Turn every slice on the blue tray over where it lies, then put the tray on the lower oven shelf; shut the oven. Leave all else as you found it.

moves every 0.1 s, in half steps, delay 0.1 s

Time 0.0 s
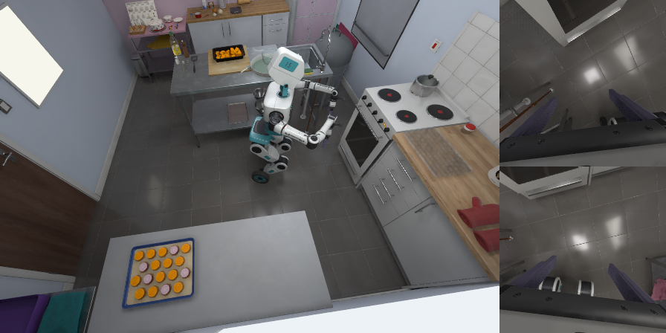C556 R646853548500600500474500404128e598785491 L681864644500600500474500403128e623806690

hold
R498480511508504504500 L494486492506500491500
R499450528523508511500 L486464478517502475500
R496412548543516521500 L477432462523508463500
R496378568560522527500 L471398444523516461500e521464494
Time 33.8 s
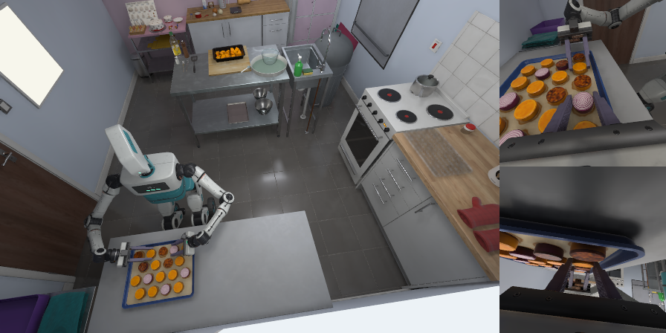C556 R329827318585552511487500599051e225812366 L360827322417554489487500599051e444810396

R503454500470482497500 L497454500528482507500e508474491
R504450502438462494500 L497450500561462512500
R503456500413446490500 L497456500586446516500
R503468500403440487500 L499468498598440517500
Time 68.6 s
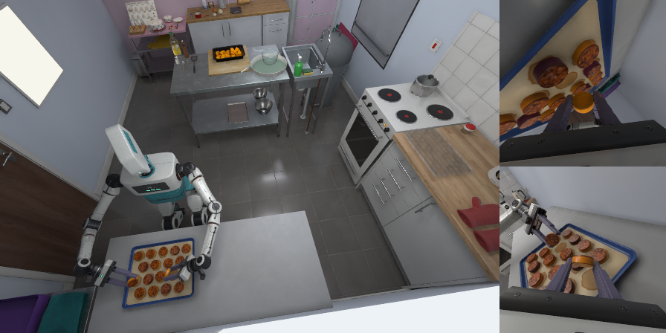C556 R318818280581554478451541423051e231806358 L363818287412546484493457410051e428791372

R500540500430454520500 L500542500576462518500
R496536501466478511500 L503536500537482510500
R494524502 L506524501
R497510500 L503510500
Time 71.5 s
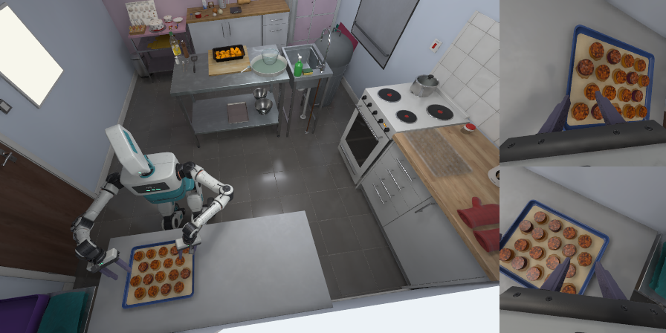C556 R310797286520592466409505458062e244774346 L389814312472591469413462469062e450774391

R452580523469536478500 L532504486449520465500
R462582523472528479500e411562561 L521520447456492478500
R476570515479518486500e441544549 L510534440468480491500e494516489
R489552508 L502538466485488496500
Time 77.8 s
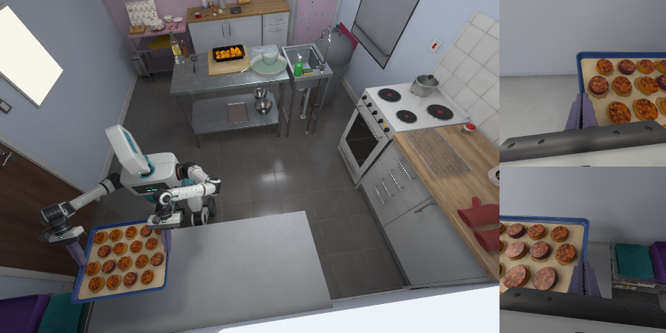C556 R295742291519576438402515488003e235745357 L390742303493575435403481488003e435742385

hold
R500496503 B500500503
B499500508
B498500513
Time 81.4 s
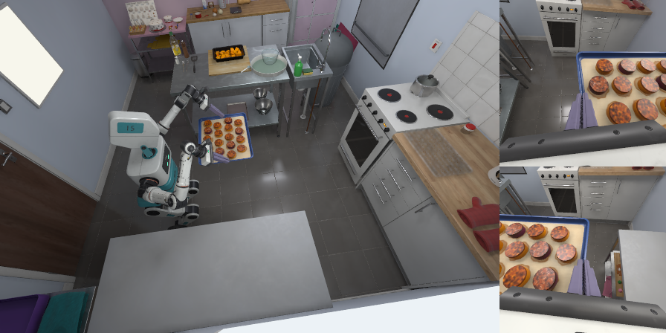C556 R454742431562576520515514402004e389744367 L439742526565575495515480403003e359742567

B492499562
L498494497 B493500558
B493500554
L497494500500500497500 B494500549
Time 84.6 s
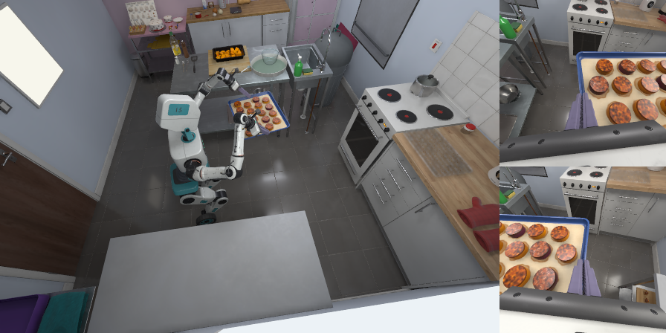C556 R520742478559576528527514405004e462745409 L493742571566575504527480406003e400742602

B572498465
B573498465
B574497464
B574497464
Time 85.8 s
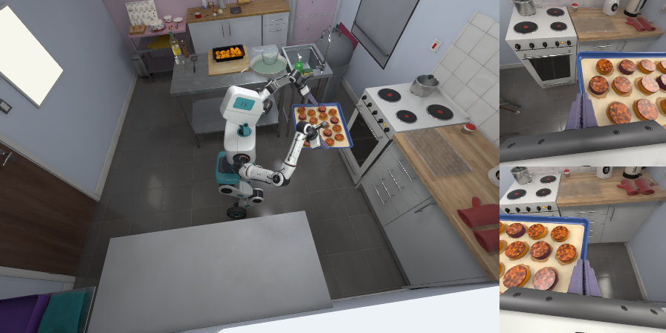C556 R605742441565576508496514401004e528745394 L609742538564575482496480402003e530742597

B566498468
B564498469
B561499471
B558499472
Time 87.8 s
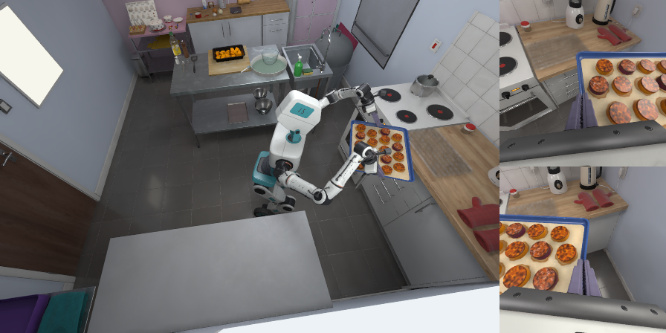C556 R664742392564576490469514406004e579745365 L693742484557575466470480407003e638742559

hold
hold
hold
B502500499
B507500497
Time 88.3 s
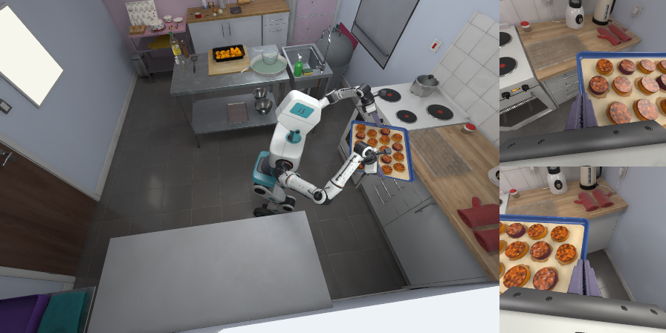C556 R664742392564576490469514406004e579745365 L694742483557575466470480407003e638742559

B516500495
B525500492
B534500488
B542499485
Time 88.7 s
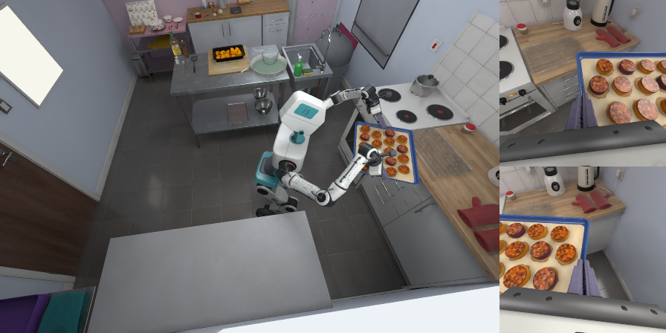C556 R670742387564576489468514406004e584745363 L701742478556575465468480407003e645742556

B549499483
B555499481
B560499479
R497496500 L497496500 B564499478
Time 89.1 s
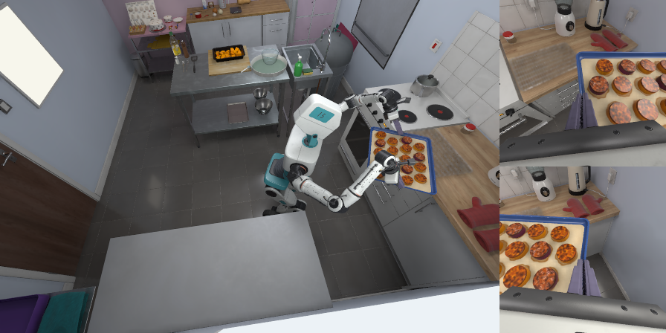C556 R685742373564576485463514408004e597745354 L722742462554575462463480409003e668742544

B567499477
B569498476
B569498476
B568498476
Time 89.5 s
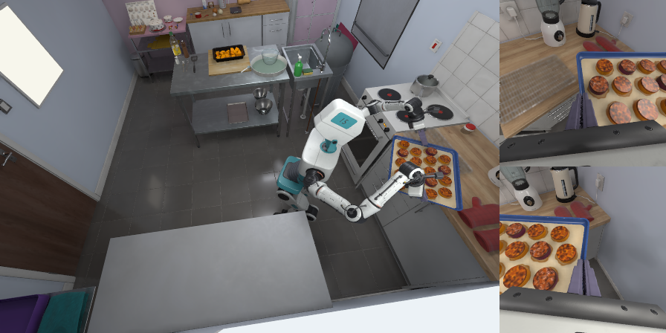C556 R705742353562576481456514411004e615745340 L747742439551575458457480412003e699742525

B566499477
B564499478
B560499479
B554499481
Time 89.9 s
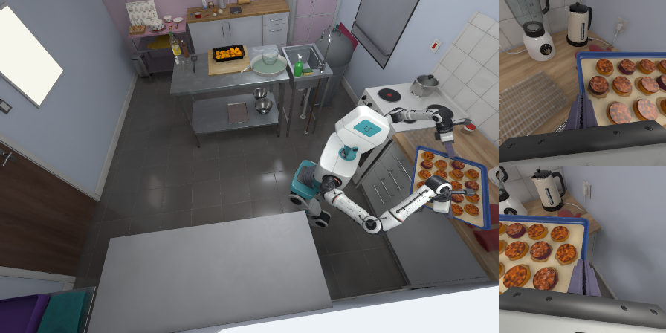C556 R723742332561576477450514414004e632745326 L771742415548575455451480415003e730742503

R497494502 L497492502 B548499483
L496492505 B541499486
B533500489
B525500491
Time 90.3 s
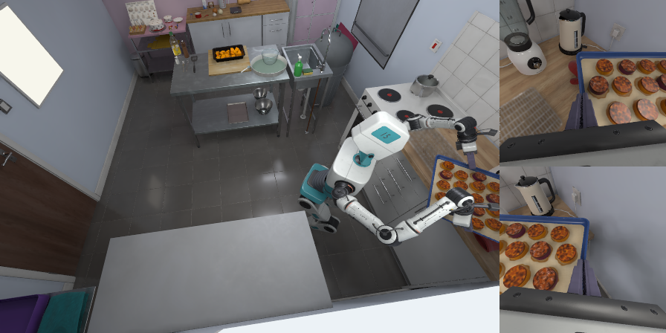C556 R734742316560576474446514417004e645745314 L787742397546575452447480418003e751742486

B516500494
B508500498
B502500504
R495494504 B499500512
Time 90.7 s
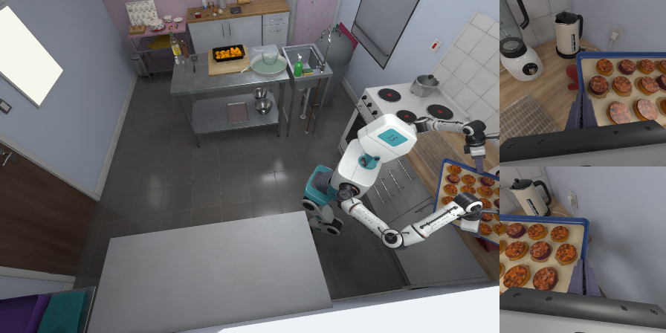C556 R738742312559576473445514418004e649745310 L791742392545575452446480418003e758742480

B499500522
R498496504 B500500532
R500496503 B501500541
R500496503 L498496504 B501500550
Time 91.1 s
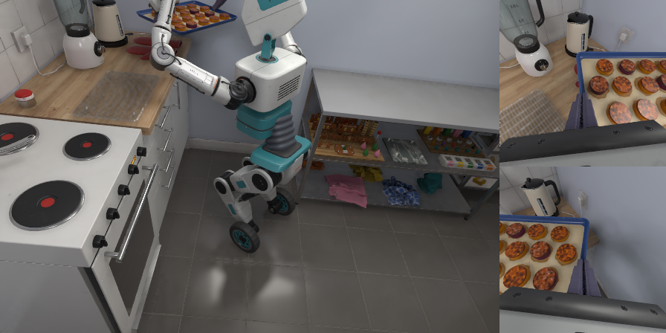C543 R465632698443576531561514578004e555634695 L406632622458575551560481578003e432632534

L501494496 B500500557
R501494496 L501494496 B500500564
B500500570
L503494497 B500500574
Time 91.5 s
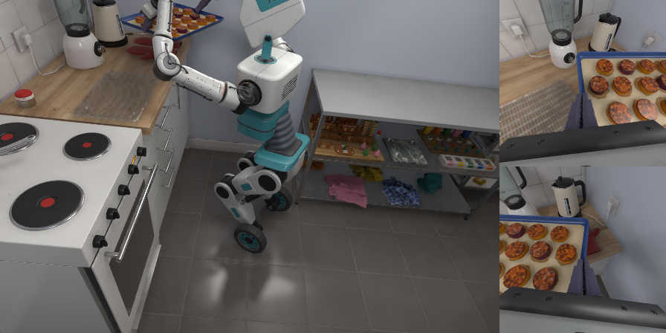C543 R443631681438576520545514588004e534634694 L399632595449575543545480587003e440632514

B500500577
B500500579
B500500580
B500500579
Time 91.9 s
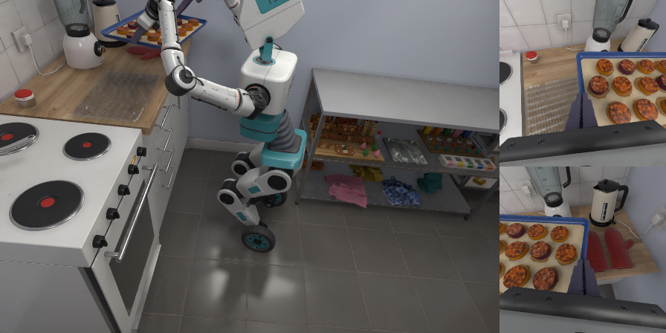C543 R420631653435576505523514596004e506634687 L398632559441575530523480595003e457632491

B500500577
R503496500 B500500574
B500500570
B500500564
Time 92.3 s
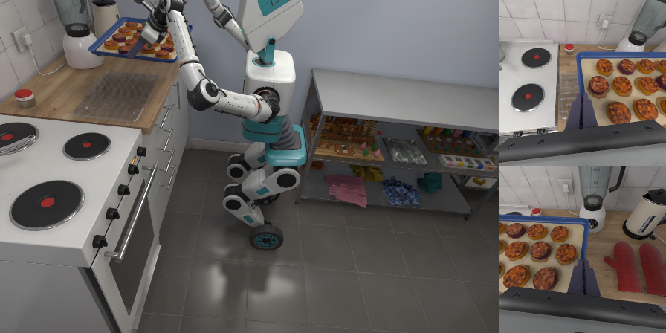C543 R405632621436576490501514599004e480634674 L405632524436575515500480598003e478632471

B500500557
B500500549
R504494504 L503494503 B500500541
B500500532
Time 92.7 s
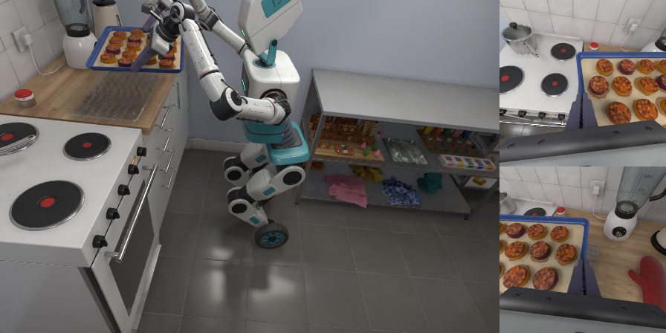C543 R399632596438576479484514598004e464634660 L415632501434575504484480597003e497632460

B500500523
R503496503 B500500512
R504496504 L501494504
R503496506
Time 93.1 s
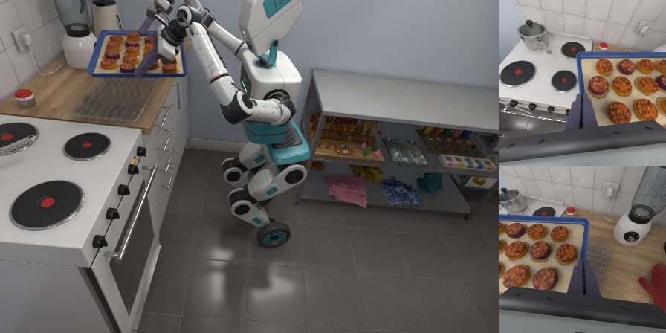C543 R398631588439576476479514597004e457634653 L419632494434575501479480596003e506632457

hold
hold
hold
R503496500 L503496500
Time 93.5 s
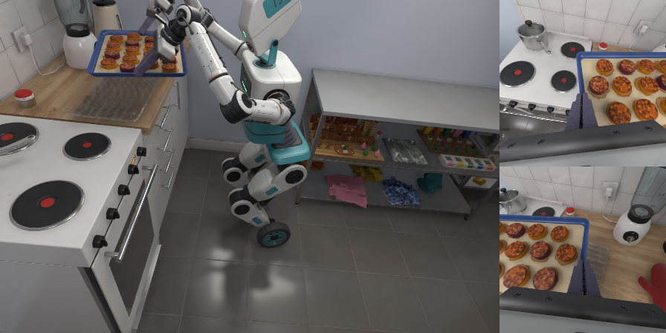C543 R398631588439576476479514597004e458634654 L419631494434575501479480596003e505632457

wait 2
L503494500
hold
R503498500 L503496500
R504504501e500508500 L504504501e500508500
R503516503e501520499 L504516501e500520500
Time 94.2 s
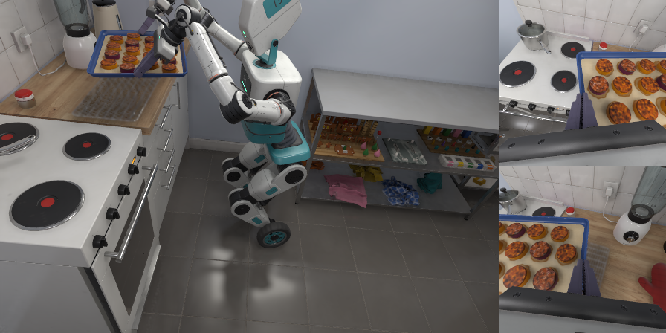C543 R398632588439576476479514597004e458634654 L419632494434575501479481596003e505632457

R501528501e501532499 L503528500e500532503
R501538501e501540499 L501538499e501540501
R503546500e500546503 L503546500e501546499
R503550500e499548504 L503550500e501548496
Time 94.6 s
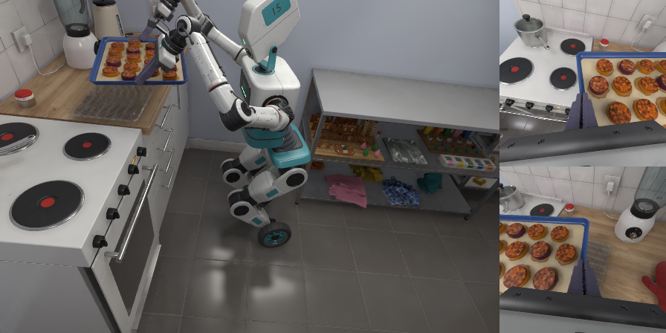C543 R398640588439576476479514597004e457641654 L419640494434575501479480596003e505639457

R504544501e500544503 L503542500e499544499
R503538503e500540500 L504536501e499538501
R504532501e501536499 L504530501e500534503
R501534501e501536499 L503534500e501536501
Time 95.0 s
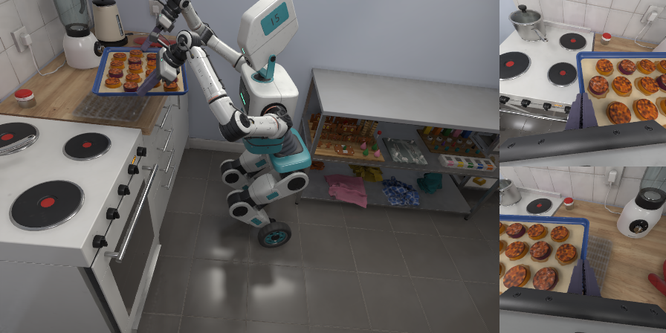C543 R398651588439576476479514597004e457651655 L419651494434575501479480596003e505649456

R503534500e501536499 L503534500e500538503
R503534500e501538499 L503534500e500538503
R504534501e500538497 L503534500e500538503
R503538503e500542500 L501538501e500540500
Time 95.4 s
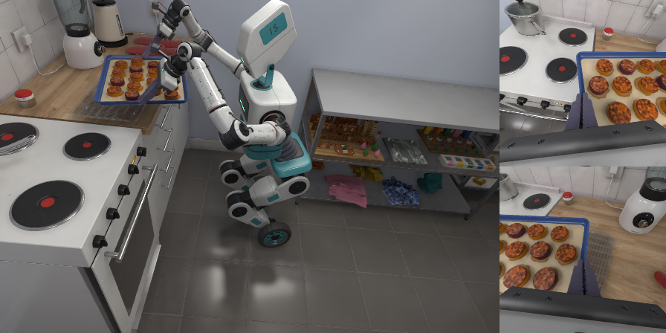C543 R398659588439576476479514597004e457660655 L419659494434575501479480596003e506658456

R501538501e500540500 L503538500e500540500
R501536501e501538499 L503534500e500538503
R503536500e501538499 L503534500e500538503
R504536501e501538499 L504534501e500538503
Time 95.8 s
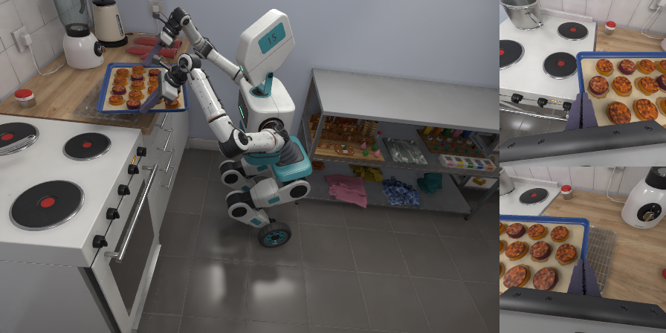C543 R398668588439576476479514597003e457669655 L419668494434575501479480596003e506667456

R503536500e501538499 L503534500e500540503
R503530500e501536496 L503530500e499536504
R501520501e501528493 L503520500e499528507
R503508503 L504508501
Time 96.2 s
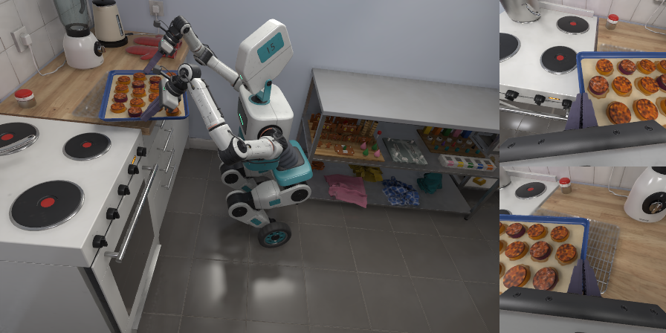C543 R398677588440576476479514597004e457678654 L419677494434575501479480596003e505676457

hold
hold
hold
hold
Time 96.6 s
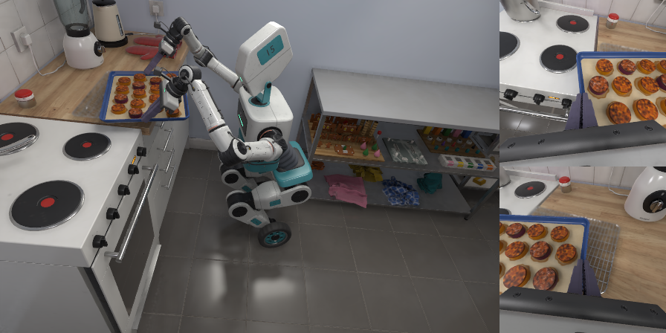C543 R398677588439576476479514597004e458680654 L419677494434575501479480596003e505678457

R503496500
R496498504 L494496503
R483500508 L483498508
R462502518 L463500517
R442504527 L443502525
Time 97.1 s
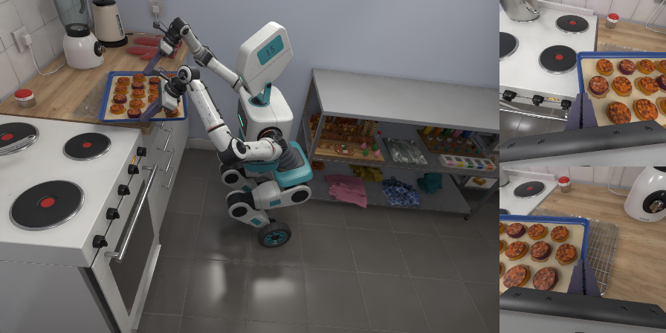C543 R396678589439576476479514597004e457680654 L417678495434575501479480596003e504678458

R433506530 L433504530
R435506531 L433506530
R448510524 L448510524
R467520515 L467520515
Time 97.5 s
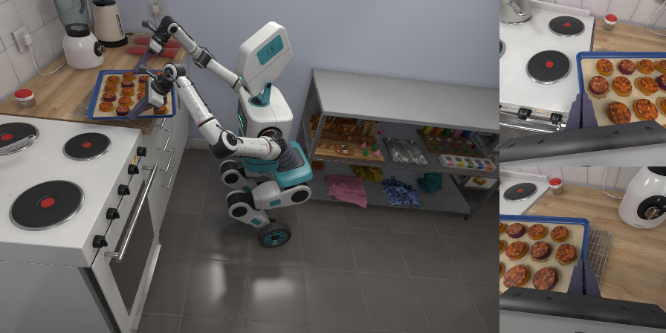C543 R383680595440576476478514597003e456682653 L403680501434575501479480596003e496677467

R484522507 L484522507
R497516503 L496516501
R503508500 L503506500
hold
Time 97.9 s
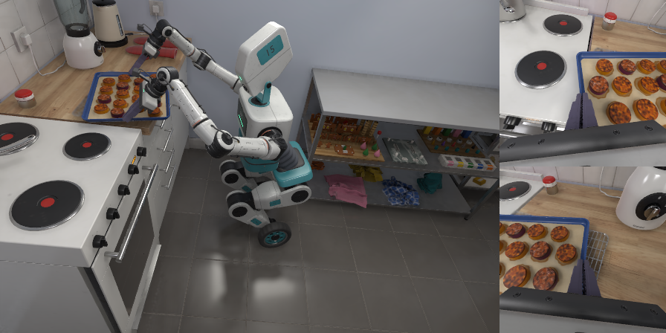C543 R377685597439576476479514597004e455685654 L398685503434575501479480596003e493679469

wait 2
L501500501500500500518
hold
R501498501
hold
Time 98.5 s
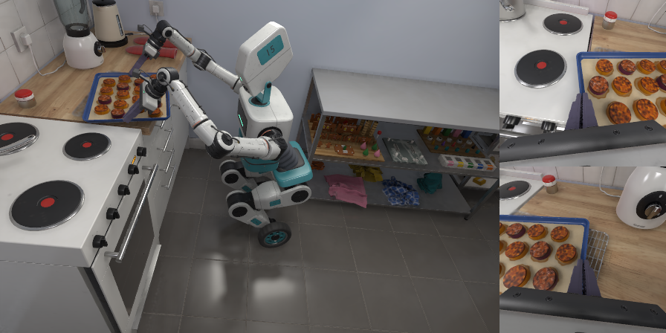C543 R378685597439576476479514597004e455685654 L398685503434575501479480596004e493679469

hold
hold
L507494499
L517482497
L530468485510500507500
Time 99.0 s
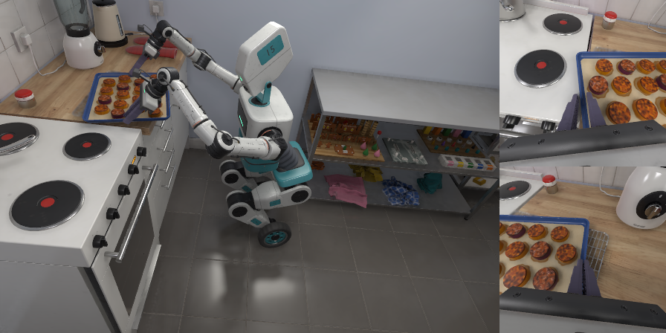C543 R378685597439576476479514597004e455686654 L399685503434575501479480596021e493679468

L543460461530498518500e555522425
L545464432549498530500
L540472418559498537500
L543484410562500537500
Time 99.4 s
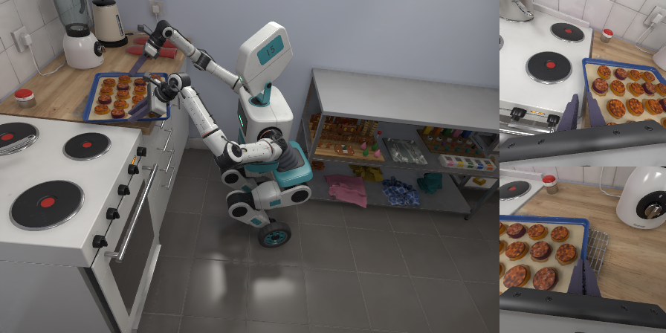C543 R378685597439576476479514597003e455686654 L407677495424564514482459589021e504685454

L554490404561504533500
L571496404549510524500
L588504413534516514500
L598516420520516503500
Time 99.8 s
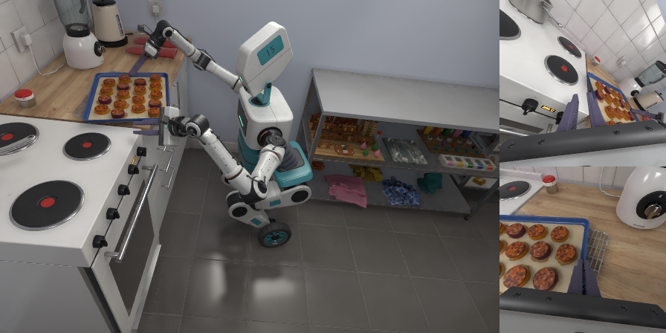C543 R378685597439576476479514597003e455686654 L419675475413534537497423564021e529705436

L601530425511516492500
L585550424509502483500
L560574415509476475500
L530592414509454469500
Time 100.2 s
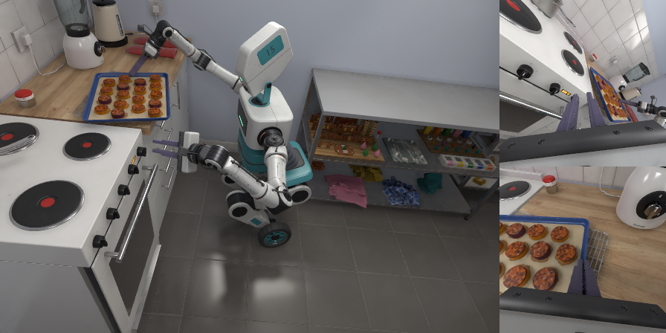C543 R378685597439576476479514597003e455686654 L439681458417531547499416554021e551710433

L503594418507440467500
L485592425509434469500
L480590429507432470500
L482584433509434472500
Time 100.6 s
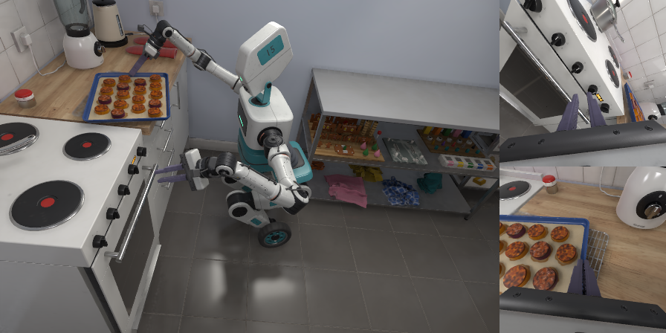C543 R378685597439576476479514597003e455686654 L441701440414549514460418540021e563708434

L483580438507434473500
L489566449506444477500e441510494
Re501496501 L494544466504462484500e459502498
L497522480501478493500e475500500
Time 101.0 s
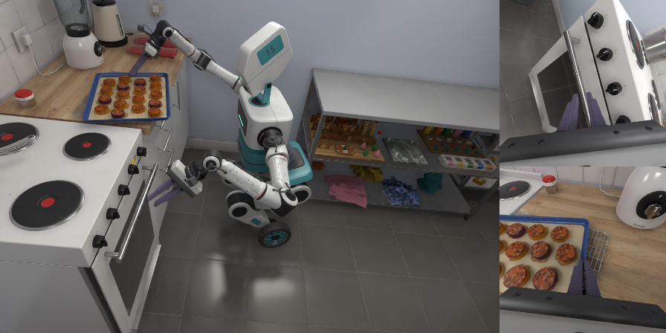C543 R378685597439576476479514597003e455685654 L438718427427565479433427510021e553711433

L499510493
hold
hold
hold
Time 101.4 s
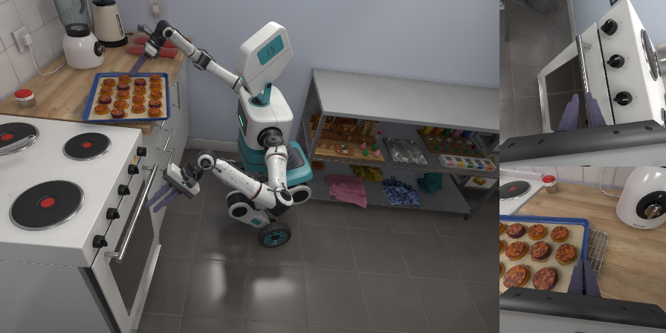C543 R378685597439576476479514597003e455685654 L437721424431567473430429503021e550711433

hold
L500500500
L500502500501500499500
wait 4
Re501498501 Le492512500
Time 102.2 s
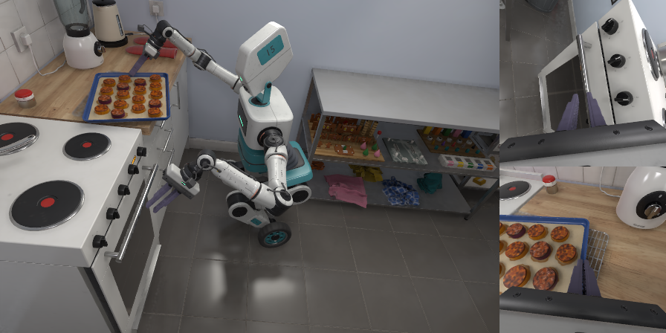C543 R378685597439576476479514597003e455685654 L437722424432568473429429502021e549711433

Le486522503
L497502500e487526501
L499498499e483528503
Le476532504
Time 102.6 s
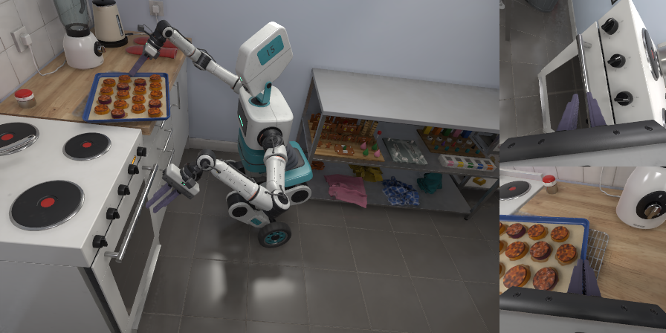C543 R378685597439576476479514597003e455685654 L437722424431568473429429503021e547715433

Le475536506
Le473540507
Le467544510
Le460548514
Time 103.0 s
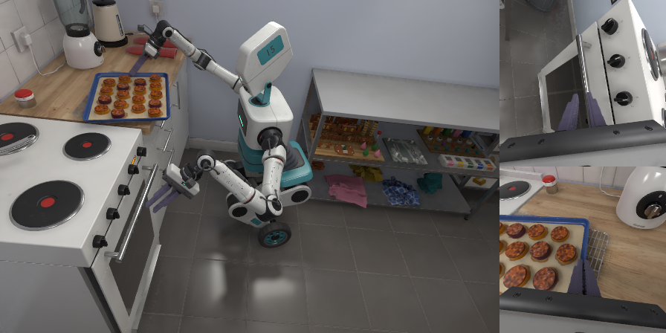C543 R378685597439576476479514597003e455685654 L437722424431568473429429503021e542722434

Le456550518
Le452548523
Le446546528
L500500500e449540528
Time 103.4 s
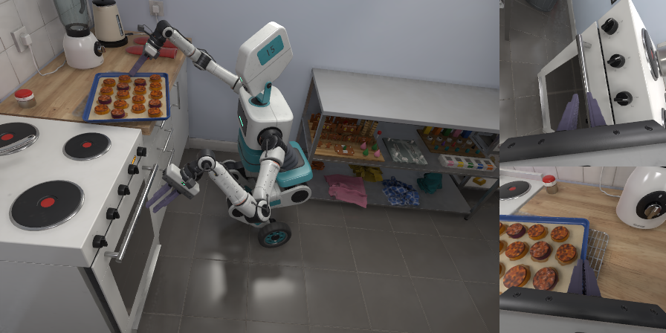C543 R378685597439576476479514597003e455685654 L437722424431568474429429503021e533733438

Le473522515
hold
hold
hold
L493504499500500500529
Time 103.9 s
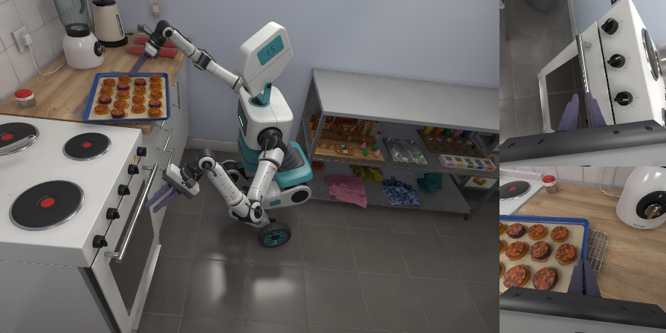C543 R378685597439576476479514597003e456685654 L437722424431568473429429503021e526738442

L483512497
L473518496
L465524493499498501500
L456536487
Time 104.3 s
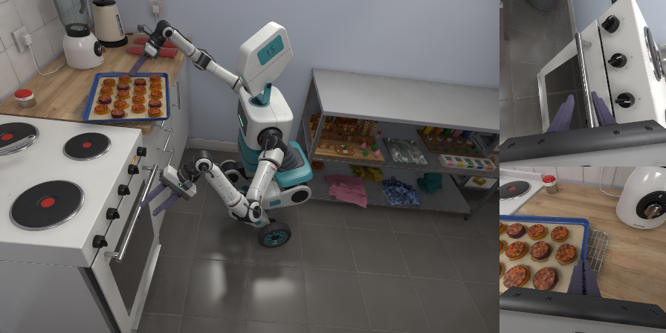C543 R378685597439576476479514597003e456685654 L434724424432568473429429503050e525738443

L452546483
L460542483500500500500
L476530487
L497516494
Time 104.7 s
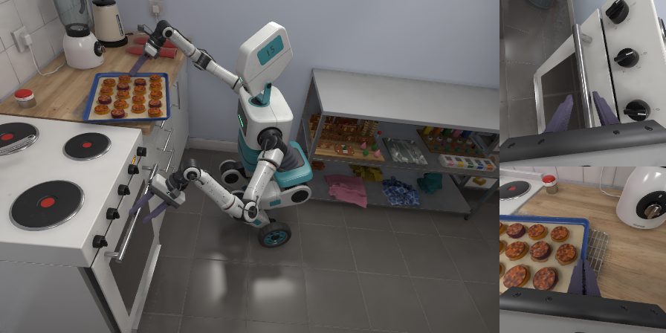C543 R378685597439576476479514597003e456685654 L424733420432568472429429502050e522741445

L518508499
L544504499
L568510497
L595518496501500499500
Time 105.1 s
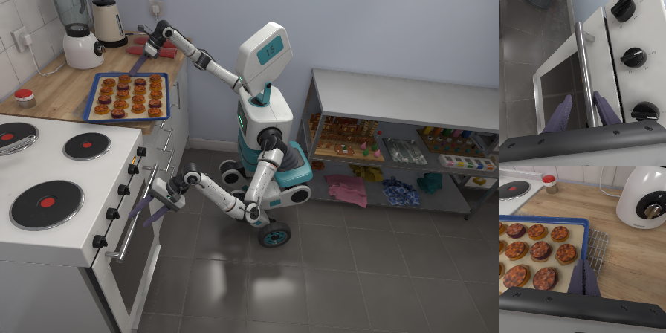C543 R378685597439576476479514597003e456685654 L426735420431567472430428502054e525744445

L615526496
R501498501 L622534495500500497500
L616540495
L610546495501500496500
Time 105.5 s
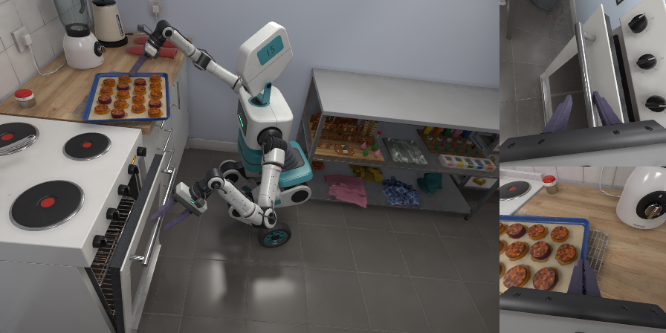C543 R378685597439576475479514597003e455685654 L447738419429565473432427503052e544751444

L607552495
L606558493501500496500
L605564495
L602570495
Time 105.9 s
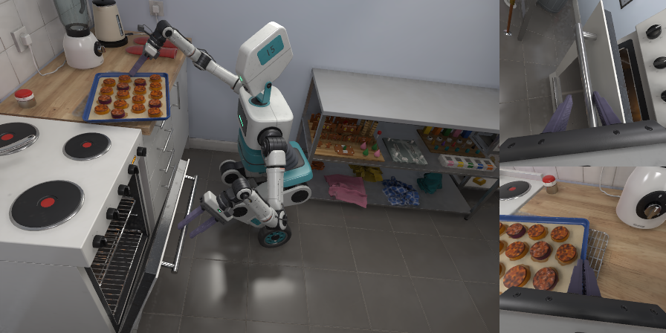C543 R378685597439576476479514597003e455685654 L469746419427563474434425503052e558764455

L598574496
L595576496503500494500
L592576496
L589580496503500497500
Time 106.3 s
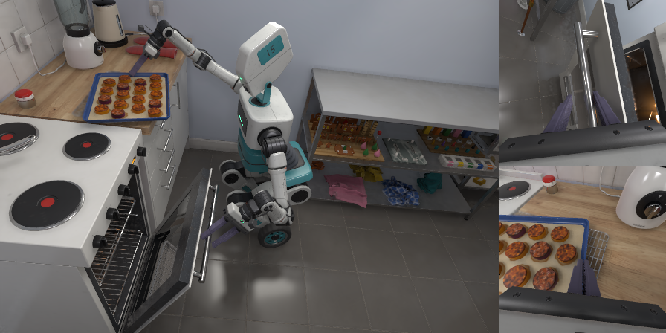C543 R378685597439576476479514597003e455685654 L490759418428564474433426503051e568775470

L586582496
L582582497
L579582497
L574582497500500500500
